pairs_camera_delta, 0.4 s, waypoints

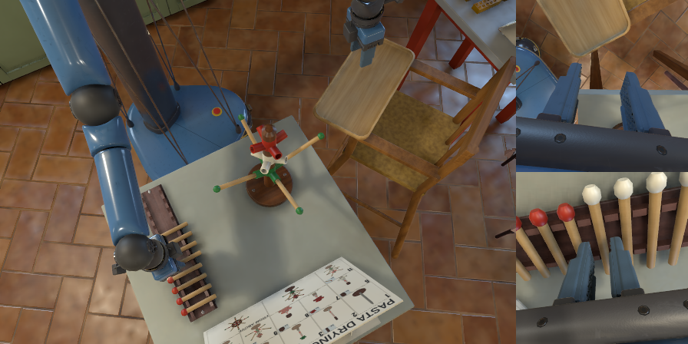R -207 226 1001, 18 29 94, -47 -81 34, 20. L 256 -294 983, 15 36 92, 33 86 -40, 44. Base. Camera 1859, -3 -38 -93

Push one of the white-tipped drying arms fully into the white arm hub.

R: position x=+1 y=+10 z=+25 | L: position x=+0 y=+0 z=+0 | base forward=+0 left=+0 turn_left=+0.0
